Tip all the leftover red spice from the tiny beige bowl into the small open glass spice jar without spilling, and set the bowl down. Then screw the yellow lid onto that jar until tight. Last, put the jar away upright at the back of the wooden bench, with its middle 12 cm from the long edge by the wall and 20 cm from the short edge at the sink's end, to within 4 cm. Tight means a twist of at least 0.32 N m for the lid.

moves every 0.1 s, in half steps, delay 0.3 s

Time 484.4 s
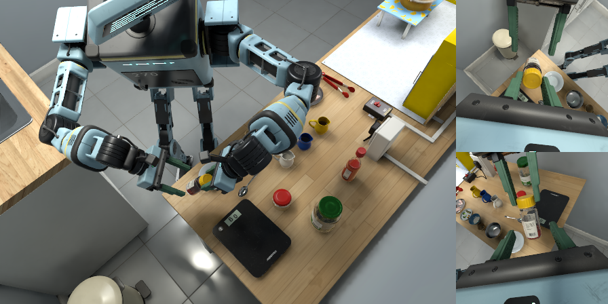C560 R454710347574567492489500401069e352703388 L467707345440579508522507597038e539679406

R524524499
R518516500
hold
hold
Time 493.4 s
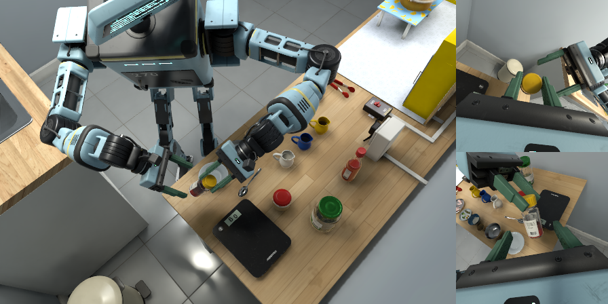C560 R453709348574567492489500401084e352702388 L468708343421540454439450561038e557687430

L558518467510464488500e500478503
L557520469510464488500
L557518469509466486500
L558520470510466485500
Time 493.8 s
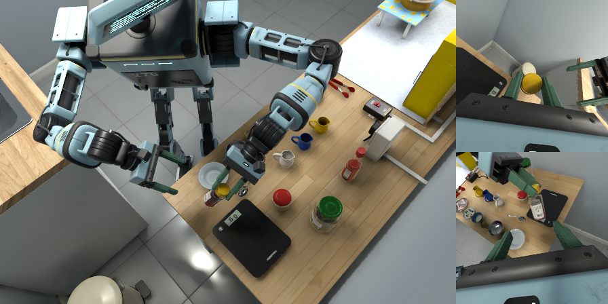C560 R449706349574567492489500401084e349701388 L478712336437550441423453542038e558683432

L558518470510464488500
L558516470510464488500
Re498500499 L557516472509466486500e488486480
L557516472510466485500
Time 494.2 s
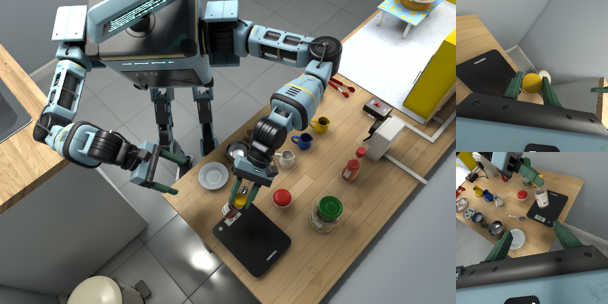C560 R449706349574567492489500401084e349701388 L491716330459560431410459517038e557680431

L558518473510464485500
L557516474509464486500
L556518476510466488500
L557516474510466488500
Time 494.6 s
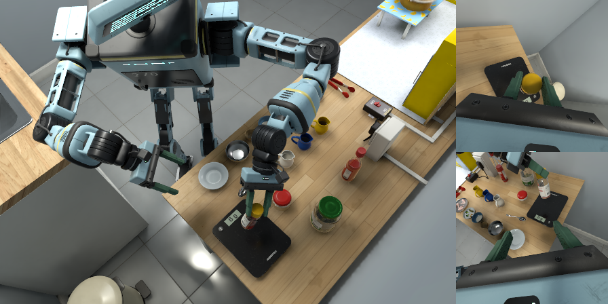C560 R449706349574567492489500401084e348701388 L502720324481567429406467494038e555678426

L559516476510466485500
L557516477510466485500e468488463
L557516477509466486500
L555516478509468486500
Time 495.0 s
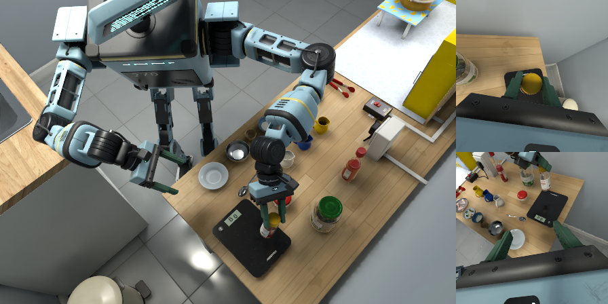C560 R449706349574567492489500401084e348701388 L516724317509574433409479464038e550677420

L552522478507470488500
L550530477506476489500
L550540477506482492500
L546546478504488495500
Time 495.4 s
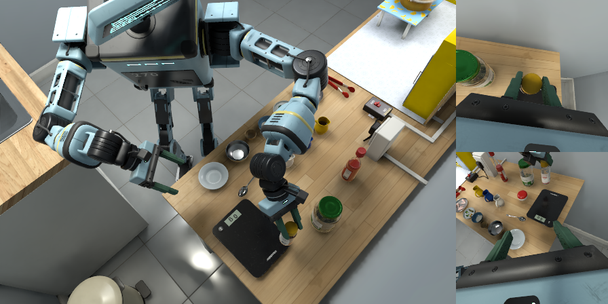C560 R449706349574567492489500401084e349701388 L527727313530576443418490443038e543676412

L538548482500494497500
L527546486500496497500
L519538490
L509526492
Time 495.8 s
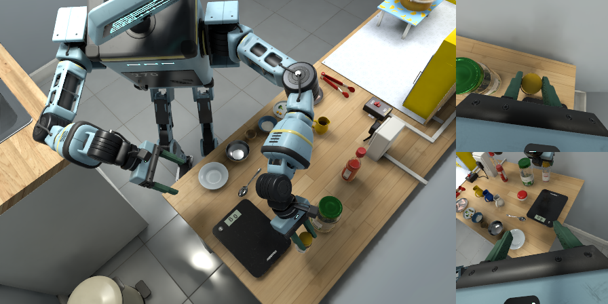C560 R449706349574567492489500401084e349701388 L539736307545577454429499430038e537680405

L504516498500500500500
L500508500
hold
hold
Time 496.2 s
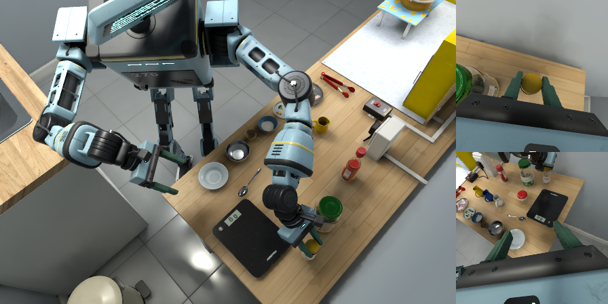C560 R449706349574567492489500401084e349701388 L543745304546576455430500428038e535685402

hold
hold
L500500500
L500504500
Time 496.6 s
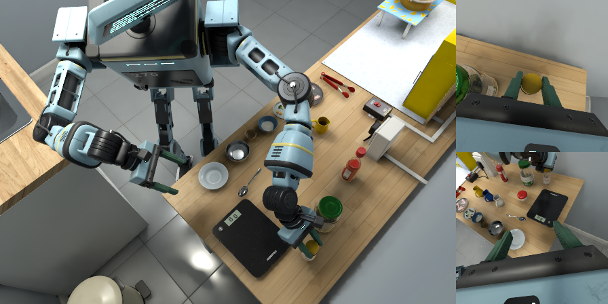C560 R449706349574567492489500401084e349701388 L544746304546576455430500428038e535685402

L499508502
L500510500
L500508500
L500508500
L500508500
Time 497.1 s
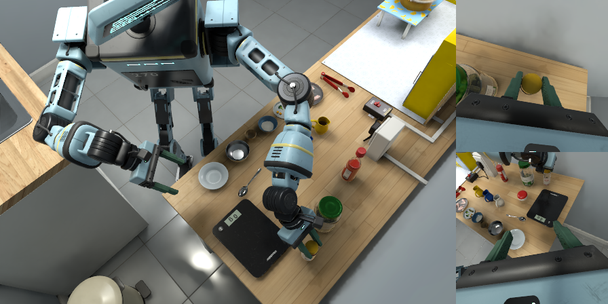C560 R449706349574567492489500401084e349701388 L543747304546576455430500428038e534686402

L500500500
hold
hold
hold
